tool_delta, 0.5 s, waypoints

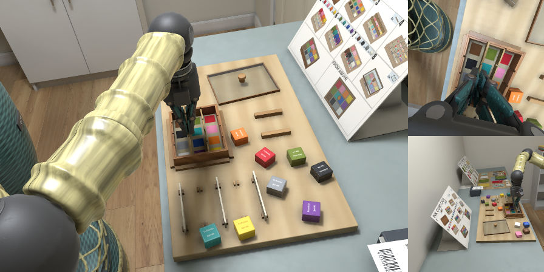R -102 610 651, 0 100 0, 99 0 14, 2. Camera 691, -7 71 70, 99 10 0

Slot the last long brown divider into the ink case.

R500501501500500500498
